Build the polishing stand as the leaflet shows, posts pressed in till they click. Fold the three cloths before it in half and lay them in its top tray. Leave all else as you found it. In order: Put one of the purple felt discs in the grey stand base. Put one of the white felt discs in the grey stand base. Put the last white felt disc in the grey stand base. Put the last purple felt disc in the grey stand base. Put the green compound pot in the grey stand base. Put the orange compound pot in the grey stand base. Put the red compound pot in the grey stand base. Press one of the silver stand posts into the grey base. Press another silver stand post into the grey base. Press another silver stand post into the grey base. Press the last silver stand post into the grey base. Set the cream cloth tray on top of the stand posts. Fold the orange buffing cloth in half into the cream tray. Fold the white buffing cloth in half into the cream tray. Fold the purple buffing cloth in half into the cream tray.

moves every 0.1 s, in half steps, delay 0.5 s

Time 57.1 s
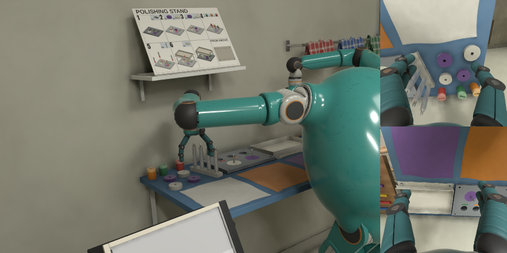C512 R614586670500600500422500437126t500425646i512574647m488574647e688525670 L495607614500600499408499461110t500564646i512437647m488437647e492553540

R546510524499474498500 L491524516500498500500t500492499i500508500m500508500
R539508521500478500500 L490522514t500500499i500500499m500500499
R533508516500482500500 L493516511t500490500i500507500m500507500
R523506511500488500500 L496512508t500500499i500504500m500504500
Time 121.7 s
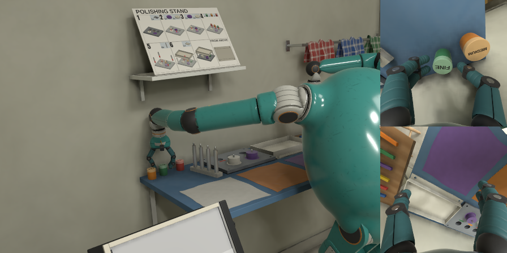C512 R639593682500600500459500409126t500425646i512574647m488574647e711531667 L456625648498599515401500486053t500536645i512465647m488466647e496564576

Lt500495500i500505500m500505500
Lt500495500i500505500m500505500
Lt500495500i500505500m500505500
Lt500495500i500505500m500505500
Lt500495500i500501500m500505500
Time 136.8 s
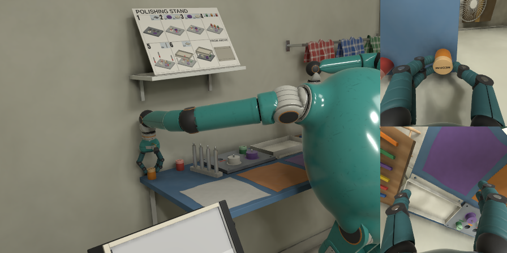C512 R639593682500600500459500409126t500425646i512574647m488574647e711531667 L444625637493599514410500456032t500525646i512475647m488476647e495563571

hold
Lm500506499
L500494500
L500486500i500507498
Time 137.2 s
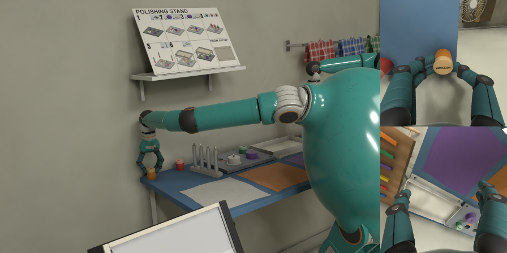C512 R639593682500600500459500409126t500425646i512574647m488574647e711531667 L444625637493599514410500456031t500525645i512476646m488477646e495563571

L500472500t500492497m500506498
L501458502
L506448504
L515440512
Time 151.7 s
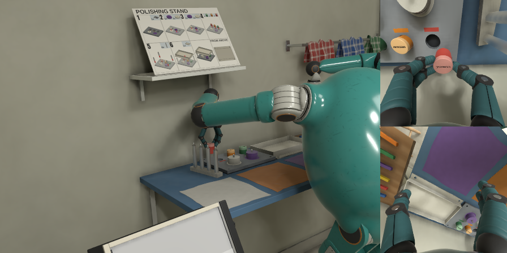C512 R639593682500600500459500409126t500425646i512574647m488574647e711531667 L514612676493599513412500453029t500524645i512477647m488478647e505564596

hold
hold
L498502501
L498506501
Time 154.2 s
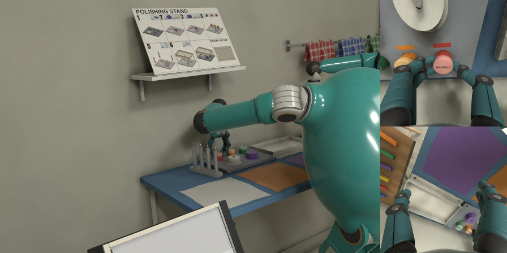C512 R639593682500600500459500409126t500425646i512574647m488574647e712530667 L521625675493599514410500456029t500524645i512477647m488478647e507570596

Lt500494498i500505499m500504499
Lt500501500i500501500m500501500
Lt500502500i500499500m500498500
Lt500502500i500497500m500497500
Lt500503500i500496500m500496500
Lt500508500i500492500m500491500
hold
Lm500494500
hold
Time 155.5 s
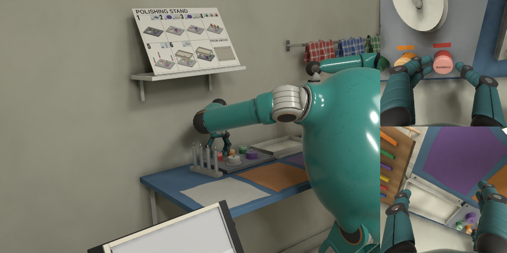C512 R639593682500600500459500409126t500425646i512574647m488574647e711531667 L521625675493599514410500456047t500533645i512468647m488469647e507570596

L500480500
L500466500
L501458497
L509454482
L519460464t500499500i500501500
L526474451
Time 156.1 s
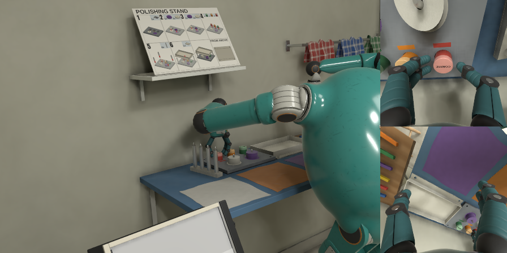C512 R639593682500600500459500409126t500425646i512574647m488574647e712531667 L521624675493599514410500456050t500534645i512467647m488468647e507570596

L531490443m500501500
L533500440
L534500440i500501500
L534500440t500499500
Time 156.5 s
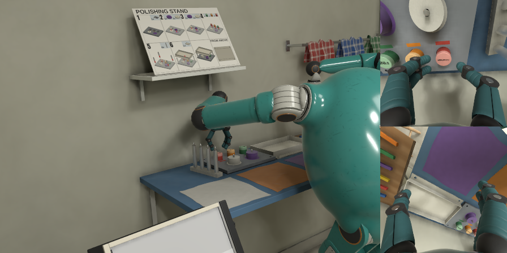C512 R639593682500600500459500409126t500425646i512574647m488574647e712531667 L522615673493599514410500456050t500534645i512467647m488468647e505566595

L534500440m500501500
L533500440t500499500
L533500442i500501500
L533500440t500499500
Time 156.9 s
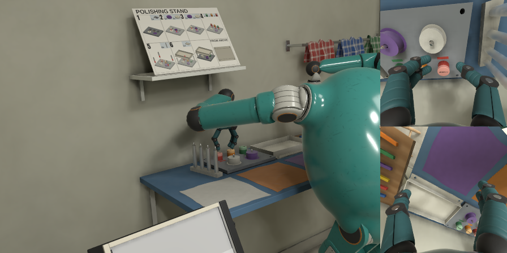C512 R639593682500600500459500409126t500425646i512574647m488574647e712531667 L530612659493599514410500456048t500533645i512468647m488468647e500565586

L531500441m500501500
L519502439499498498500t500496499i500504499m500504499
L502506438t500498500i500502500m500502500
L479510444500496500500t500497499i500503499m500503499
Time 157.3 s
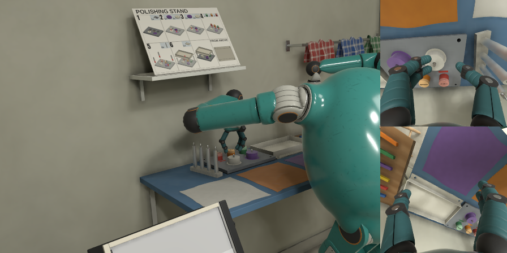C512 R639593682500600500459500409126t500425646i512574647m488574647e712531667 L536612648493599514410499456047t500533646i512469647m488469647e498565581

L459512453500494500500t500500501i500501500m500501500e483460430
L447512461500492500500i500500501m500500501
L443514464502492499500i500500501m500500501
L443514469503492501500t500499500
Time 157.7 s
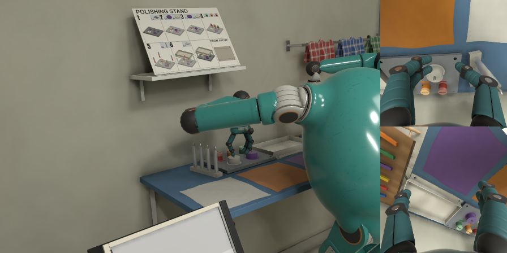C512 R639593682500600500459500409126t500425646i512574647m488574647e712531667 L542613635493599514411500455043t500530645i512471647m488471646e496564574

L446514478503494501500
L455514498i500500499
L469512515500498500500
L479508520
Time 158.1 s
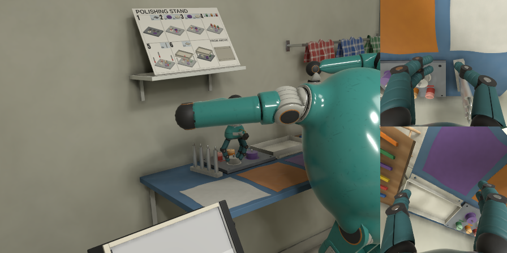C512 R639593682500600500459500409126t500425646i512574647m488574647e712531667 L533615625492599514413500451041t500530646i512472647m488471647e492556559

L488504515
L496502508
hold
hold
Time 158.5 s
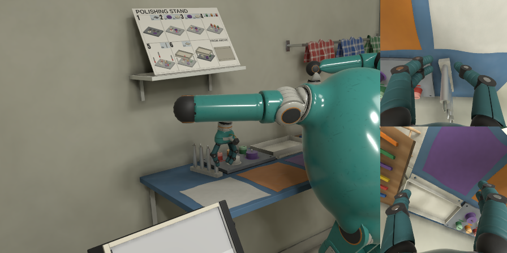C512 R639593682500600500459500409126t500425646i512574647m488574647e712531667 L522618622491598516414500448040t500529646i512472647m488472647e492549549

hold
L497500503
L496500506m500501499
L493500511t500499500i500501501
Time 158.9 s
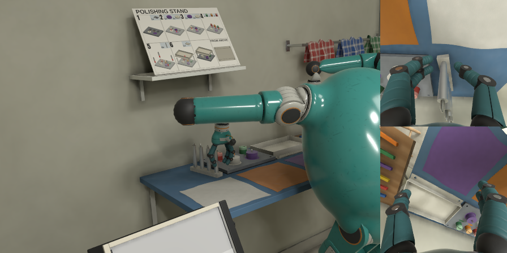C512 R639593682500600500459500409126t500425646i512574647m488574647e712531667 L520619624491598515415500448040t500529646i512472646m488472647e492551550

L490500514t500498500i500502501m500502500
L485500518t500496499i500502500m500503500
L485502518t500498500i500503500m500502500
L486502515t500496499i500504499m500502499
L490500514t500500501i500501500m500501500
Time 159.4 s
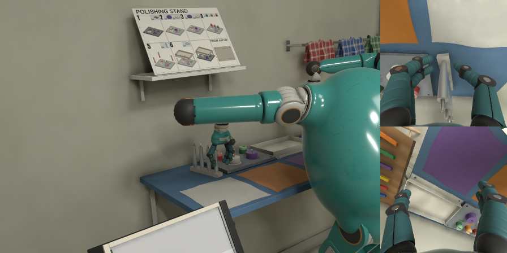C512 R639593682500600500459500409126t500425646i512574647m488574647e712531667 L520619625491598515415500448040t500529646i512472646m488472647e492551551

L493500511t500501500m500500501
L496500506m500499500
hold
hold
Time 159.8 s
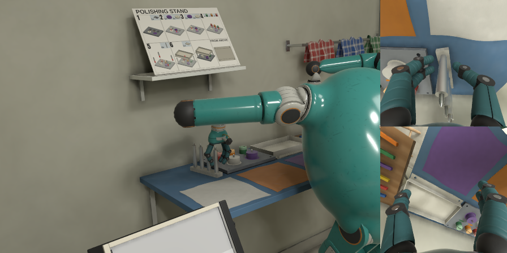C512 R639593682500600500459500409126t500425646i512574647m488574647e712531667 L517619629491598515415500448035t500526645i512474647m488475647e492553553

hold
Lt500496500i500504500m500503500
Lt500495500i500505500m500504500
Li500505500
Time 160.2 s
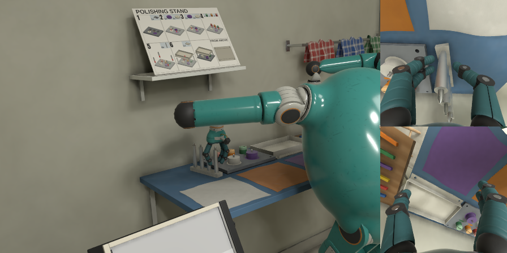C512 R639593682500600500459500409126t500425646i512574647m488574647e712531667 L515619631491598515415500448035t500527645i512475647m488475646e492554554

Lt500495500i500505500m500504500
Lt500495500i500505500m500504500
Li500505500m500504500
Lt500495500i500505500m500504500
Lt500495500i500505500m500504500
Li500506500m500504500
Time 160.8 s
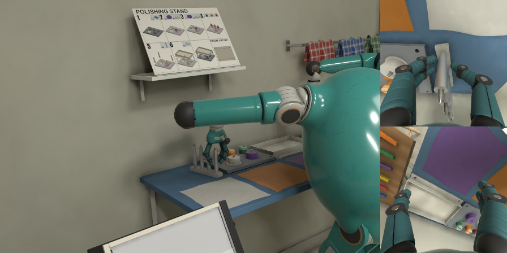C512 R639593682500600500459500409126t500425646i512574647m488574647e712531667 L515619631491598515415500448026t500522645i512479647m488478646e492554554

Lt500495500i500501499m500504500
Lt500501500i500500499m500504500
Lm500504500
Lm500504501
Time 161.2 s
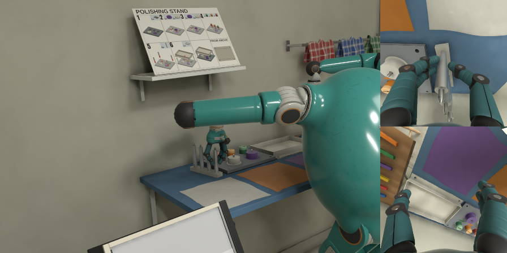C512 R639593682500600500459500409126t500425646i512574647m488574647e712531667 L515619631491598515415500448016t500517645i512485647m488483646e492554554

Lm500504500
Lm500505500
Lt500490496i500507498m500506497
Lt500483493i500512496m500510495
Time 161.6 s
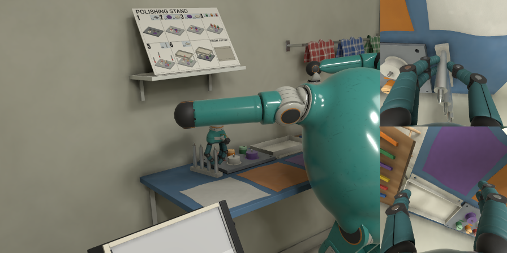C512 R639593682500600500459500409126t500425646i512574647m488574647e712531667 L515619631491598515415500448012t500515646i512485647m488487646e492554554

Lt500486495i500509497m500508496
Lt500486494i500511496m500509496
Lt500484492i500514494m500511494
Lt500483491i500515493m500512494
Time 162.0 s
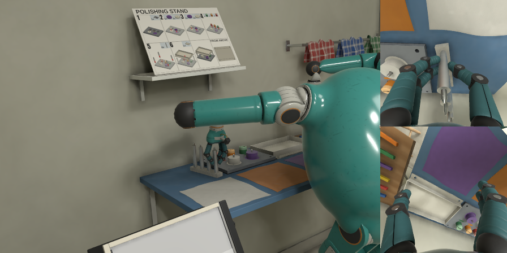C512 R639593682500600500459500409126t500425646i512574647m488574647e712531667 L515619631491598515415500448011t500516646i512486646m488490647e492554554

Lt500482491i500516493m500513494
Lm500512495
hold
L500496500
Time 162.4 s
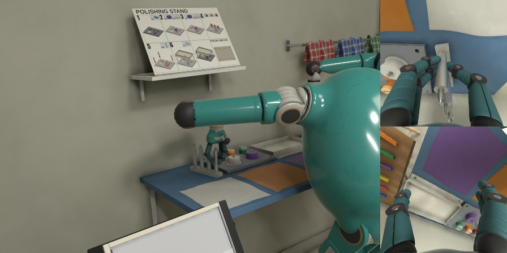C512 R639593682500600500459500409126t500425646i512574647m488574647e712531667 L515619631491598515415500448007t500513645i512487646m488491646e492554554

L500494500
L500488500
L500486500
L500482500
L498478501t500481491i500518492m500513494
L500476500t500479489i500520491m500515493
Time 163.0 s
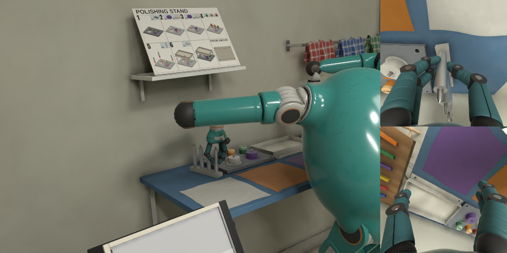C512 R639593682500600500459500409126t500425646i512574647m488574647e712531667 L515619631491598515415500448006t500512644i512487646m488492646e492554554

L500478500t500476487i500522490m500517492
L500484500t500475486i500523489m500517491
L500488500
L500490500m500516492
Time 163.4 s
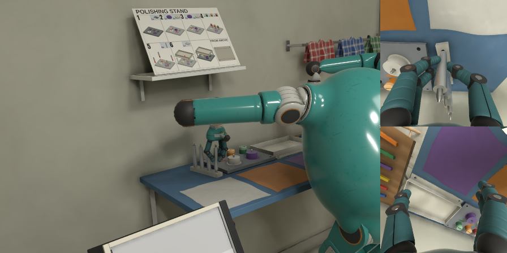C512 R639593682500600500459500409126t500425646i512574647m488574647e712531667 L515616631491598515415500448006t500512644i512487646m488492646e492553554

hold
L501496502
hold
hold
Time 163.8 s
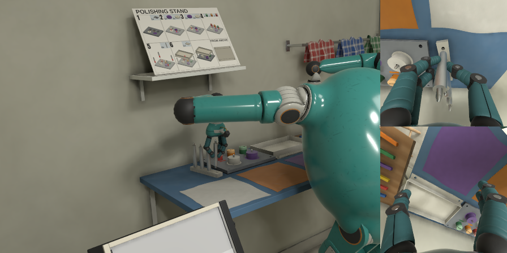C512 R639593682500600500459500409126t500425646i512574647m488574647e712531667 L515612631491598515415500448005t500512644i512487646m488493645e492551553

hold
L505500502
L515500507
L526500514
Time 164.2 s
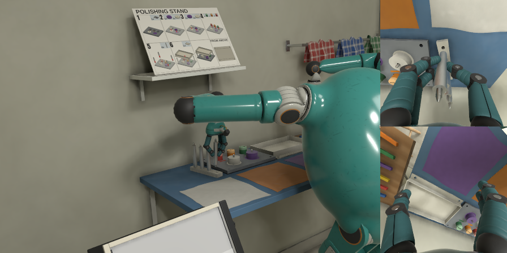C512 R639593682500600500459500409126t500425646i512574647m488574647e712531667 L515610631491598515415500448005t500512644i512487646m488493645e492550553

L536500517
L546500522
L549500528
L539500540
L519500550t500476487i500524488
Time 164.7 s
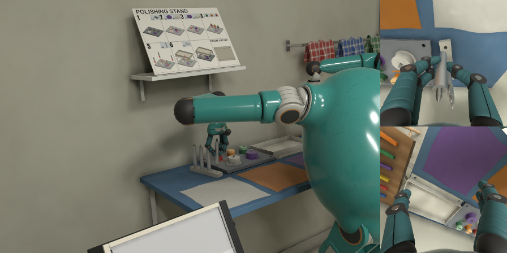C512 R639593682500600500459500409126t500425646i512574647m488574647e712531667 L517610632491598515415500448005t500512644i512487646m488493645e492551555

L495500554497500499500
L476500553497500497500
L469500551
L467500551499500498500
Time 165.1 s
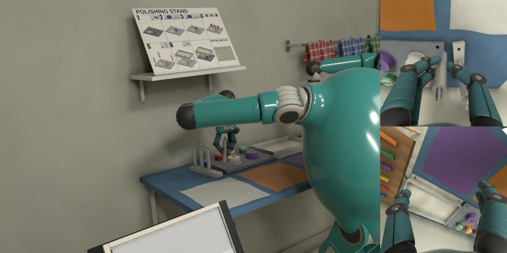C512 R639593682500600500459500409126t500425646i512574647m488574647e711531667 L527611637491598515415500448005t500512644i512487646m488493645e493558564

L467500551499502498500
L467500551
L467500551501500497500
L469500551
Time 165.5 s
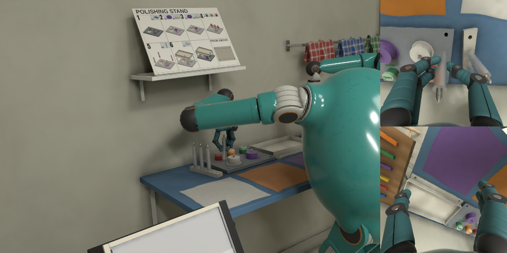C512 R639593682500600500459500409126t500425646i512574647m488574647e711531667 L525611649492599513415501447005t500512644i512487646m488493645e495562574

L466500550499500498500
L466502550
L465504546i500524487m500515493
L465504541
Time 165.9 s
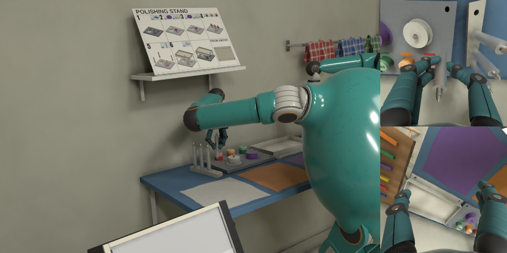C512 R639593682500600500459500409126t500425646i512574647m488574647e712531667 L517611660494599513414502448005t500512644i512487646m488493645e498564582

L468502536
L476502529
L484502520
L489500512
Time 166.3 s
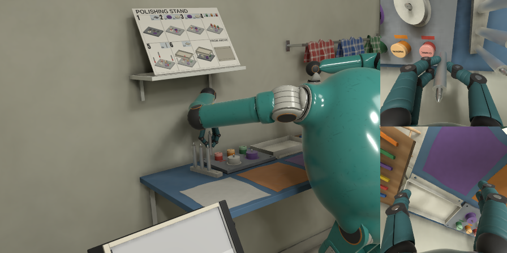C512 R639593682500600500459500409126t500425646i512574647m488574647e712531667 L510611671496599512415503448005t500512644i512487646m488493645e502564590

hold
hold
L500500500
hold
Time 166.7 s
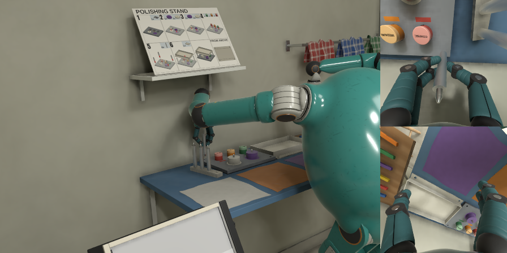C512 R639593682500600500459500409126t500425646i512574647m488574647e712531667 L504612678496599512415503448005t500512644i512487646m488493645e506564597

hold
L501502502
L501504502
L499506503
L499506503
L501508502
L500508500
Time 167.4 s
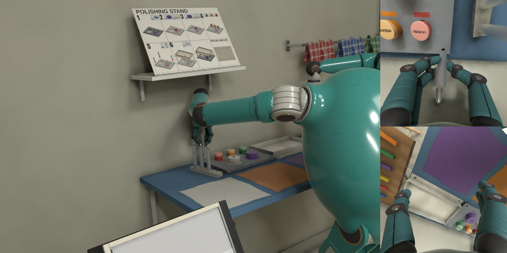C512 R639593682500600500459500409126t500425646i512574647m488574647e712531667 L503612679496599513415503448005t500512644i512487646m488493645e507564598

L500508500
L500506500i500525486
L500506500
L500506500
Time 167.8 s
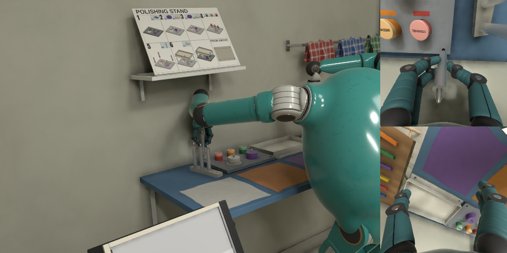C512 R639593682500600500459500409126t500425646i512574647m488574647e712531667 L503613680496599512415503448005t500512644i512487646m488493645e507564599

L500508500
L500508500
L500508500
L500506500
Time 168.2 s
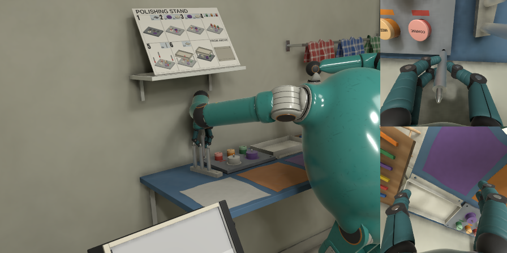C512 R639593682500600500459500409126t500425646i512574647m488574647e712531667 L503615680496599512415503448005t500512644i512487646m488493645e507565599

L500506500
L500508500
L500508500
L500508500m500514493
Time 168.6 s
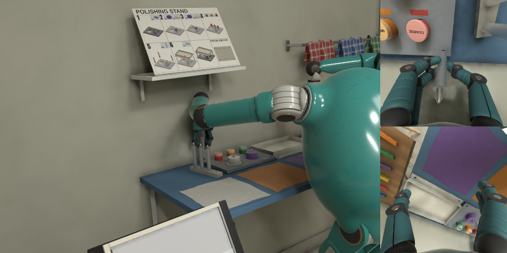C512 R639593682500600500459500409126t500425646i512574647m488574647e712531667 L503616680496599512415503448005t500512644i512487646m488493645e507565598

L502508499
L502508499
L500506500
hold
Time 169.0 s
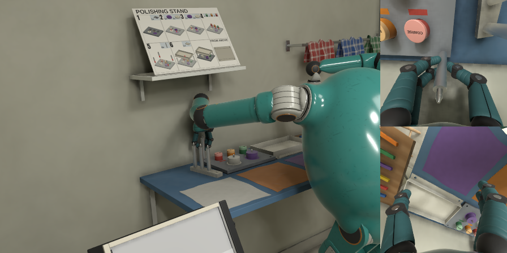C512 R639593682500600500459500409126t500425646i512574647m488574647e712531667 L503618680496599513415503448005t500512644i512487646m488493645e507566598

L500506500
hold
L500500500
hold
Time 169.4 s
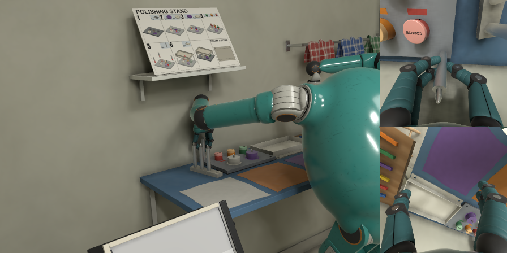C512 R639593682500600500459500409126t500425646i512574647m488574647e712531667 L503619680496599513415503448005t500512644i512487646m488493645e508567598

hold
hold
hold
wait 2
L500506500
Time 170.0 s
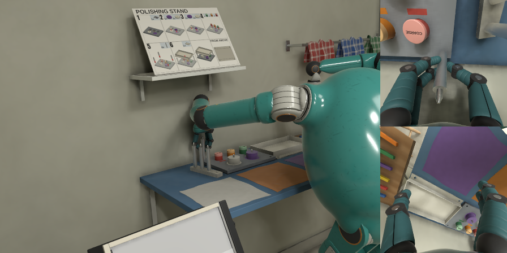C512 R639593682500600500459500409126t500425646i512574647m488574647e711531667 L503619680496599513415503448005t500512644i512487645m488493645e508567598

L500510500
L500514500
L499518498i500526486m500513494
L499520498
L499520498
L500520500
hold
L500520500
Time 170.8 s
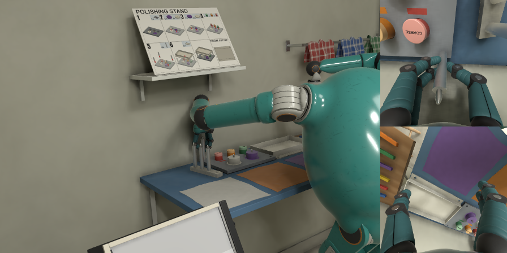C512 R639593682500600500459500409126t500425646i512574647m488574647e712531667 L503619680496599513415503448004t500512644i512487645m488493645e508567598

hold
L500522500t500476486i500521491m500518490
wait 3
L500518500
L500512500
L500508500
L500502500
L500496500
L501490502
L501488502
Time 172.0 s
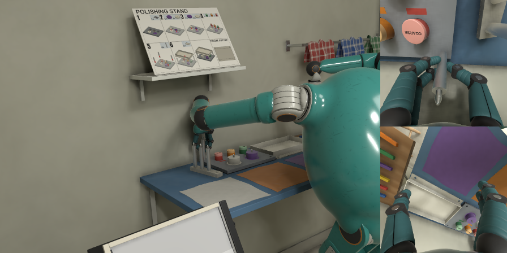C512 R639593682500600500459500409126t500425646i512574647m488574647e711531667 L503620680496599513415503448004t500511643i512487645m488494645e508567598

L501486502
L501488502
L500494500
hold
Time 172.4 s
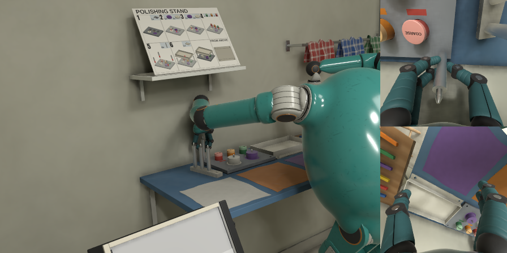C512 R639593682500600500459500409126t500425646i512574647m488574647e712531667 L503620680496599512415503448004t500511643i512487646m488494645e508567598

hold
hold
L502498499
hold
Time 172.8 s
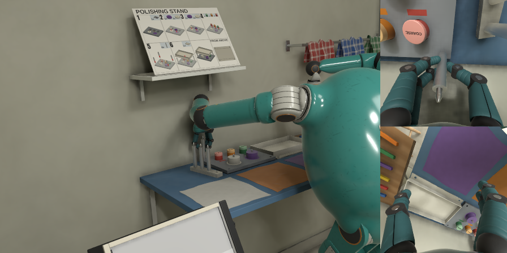C512 R639593682500600500459500409126t500425646i512574647m488574647e712531667 L503619680496599512415503448004t500512644i512487646m488494645e508566599

hold
hold
L500498500
hold
hold
